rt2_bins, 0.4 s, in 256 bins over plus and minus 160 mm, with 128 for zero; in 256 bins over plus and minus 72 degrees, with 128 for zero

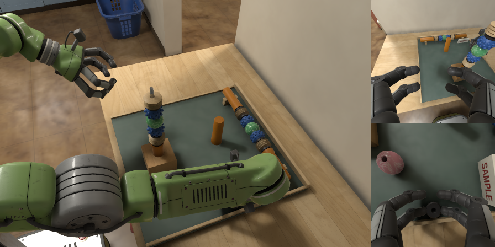R 644 -171 22, 4 34 -94, 100 -10 0, 17, tips 18 -19 130, 18 14 129, -18 22 130, -18 -20 131. L 432 161 218, 78 -16 -60, -20 -98 0, 49, tips 18 33 131, 18 -32 131, -18 -33 131, -18 33 131. Base. Camera 402 -460 731, 23 61 -76, 94 -35 1

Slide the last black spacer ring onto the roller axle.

0 121 136 183 128 128 120 221 128 128 128 128 128 128 128 128 128 128 128 128 128 128 128 128 128 128 157 128 128 128 128 128 128 128 128 128 128 128 128 128 128 128
